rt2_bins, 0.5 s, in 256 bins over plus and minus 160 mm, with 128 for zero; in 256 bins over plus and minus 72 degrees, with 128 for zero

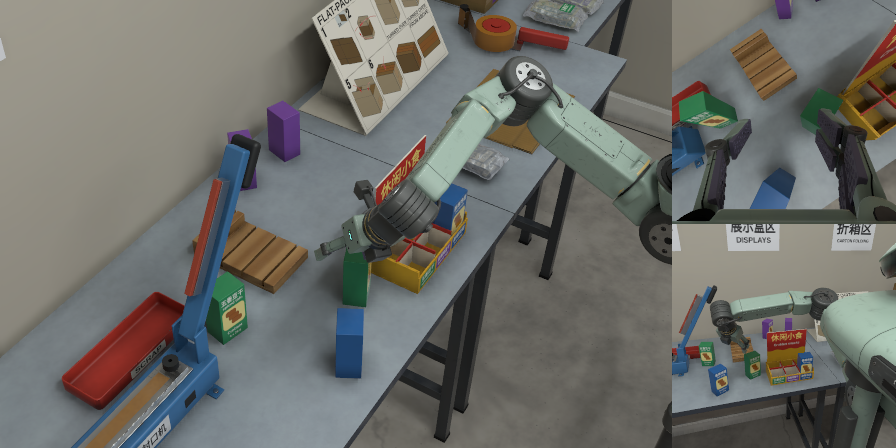R 710 320 982, 56 -19 -80, -54 -82 -18, 78. Base. Camera 127 1309 2098, 38 -63 -68, -85 -53 1

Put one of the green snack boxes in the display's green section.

0 162 215 123 108 117 153 89 128 128 128
